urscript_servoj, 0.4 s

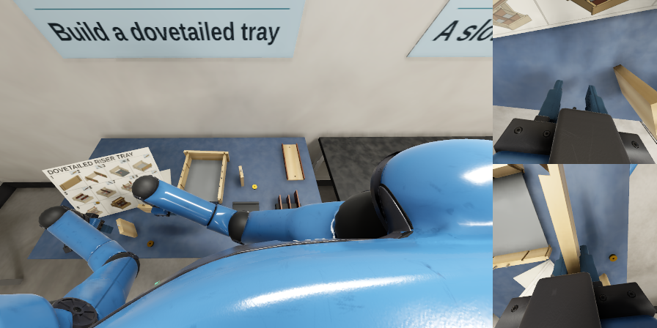R joints -54 30 83 0 -113 164, 386 203 173, 0 0 -100, -94 35 0, 19. L joints 43 22 75 0 -97 -63, 437 550 63, 1 0 -100, -35 -94 0, 40. Torso joints 763. Base. Camera 96 -20 856, 51 -17 -84, -31 -95 0
servoj([-0.9387, 0.5158, 1.4449, 0.0001, -1.9651, 2.8642]) # right
rq_move(203) # right
servoj([0.7535, 0.3787, 1.3153, 0.0029, -1.6884, -1.1062]) # left
rq_move(146) # left
set_torso([0.763])
set_base([0.000, 0.000, 0.0000])

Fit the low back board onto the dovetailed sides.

servoj([-0.8104, 0.4627, 1.4260, -0.0148, -1.9044, 2.7307]) # right
rq_move(255) # right
servoj([0.7546, 0.3783, 1.3159, 0.0034, -1.6885, -1.1071]) # left
set_base([0.000, 0.000, 0.0002])
